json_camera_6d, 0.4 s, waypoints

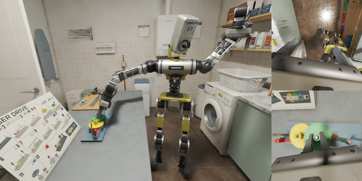R -250 165 874, -44 88 17, -23 -30 93, 20. L 598 -243 801, 3 95 31, -95 -7 30, 110. Base. Camera 507, -3 -95 -32
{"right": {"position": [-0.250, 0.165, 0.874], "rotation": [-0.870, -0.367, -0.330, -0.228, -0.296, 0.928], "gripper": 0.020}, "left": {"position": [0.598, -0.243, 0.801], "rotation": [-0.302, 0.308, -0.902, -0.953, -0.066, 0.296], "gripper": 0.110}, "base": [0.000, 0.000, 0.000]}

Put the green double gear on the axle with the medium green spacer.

{"right": {"position": [-0.250, 0.166, 0.875], "rotation": [-0.870, -0.367, -0.330, -0.228, -0.296, 0.928], "gripper": 0.037}, "left": {"position": [0.598, -0.243, 0.802], "rotation": [-0.302, 0.308, -0.902, -0.953, -0.066, 0.296], "gripper": 0.110}, "base": [0.000, 0.000, 0.000]}
